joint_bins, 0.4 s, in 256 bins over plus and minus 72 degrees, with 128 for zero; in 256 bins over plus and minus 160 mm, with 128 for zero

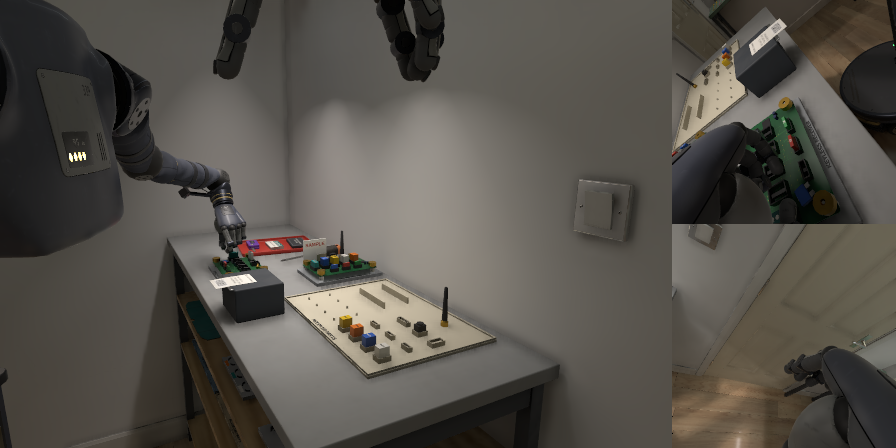R joints 118 73 -77 132 91 -95 58, 401 -269 453, 0 0 -100, 100 0 0, 96, tips 15 -12 123, 21 106 124, 4 106 125, -13 107 122, -28 104 102. L joints -33 62 41 41 101 -99 -128, 158 699 56, 0 0 -100, -45 90 0, 14, tips 17 -26 107, 17 -68 108, 6 -43 74, -10 -40 66, -21 -39 59. Torso joints 820. Base. Camera 390 -574 414, 6 97 -21, 100 -6 0

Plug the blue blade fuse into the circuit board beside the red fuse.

128 128 128 128 128 128 128 255 128 128 128 128 128 128 128 128 128 128 128 128 128 128 128 132 128 124 125 127 128 126 38 128 128 128 128 128 128 128 128 128 128 128 128 128 128 128 128 128 128 128
